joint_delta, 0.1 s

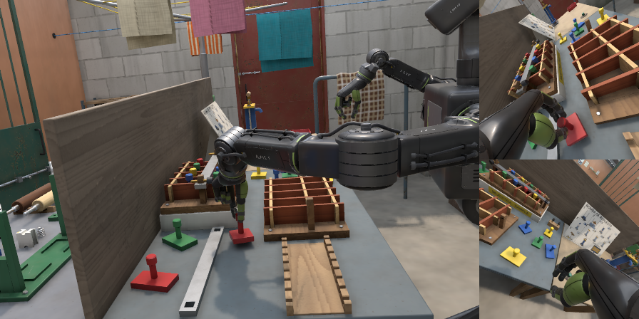R joints 98 109 -63 123 -83 85 -164, 302 -451 214, 0 0 -100, 100 0 0, 15, tips 15 32 124, 24 62 126, 6 62 126, -10 40 66, -22 39 60. L joints 94 45 -94 78 114 -58 -36, 570 185 78, 0 0 -100, -46 89 0, 15, tips 15 -30 124, 25 -60 126, 6 -59 125, -10 -40 61, -20 -40 55. Torso joints 282. Base. Camera 304 1047 436, 27 -93 -24, -96 -26 -9

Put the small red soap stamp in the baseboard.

R500500500500500500500501t500500500i500500500r500500500l500500500 L555499489512510476544486t501489497i499507498m500504499r500500497l500500498 B500500500
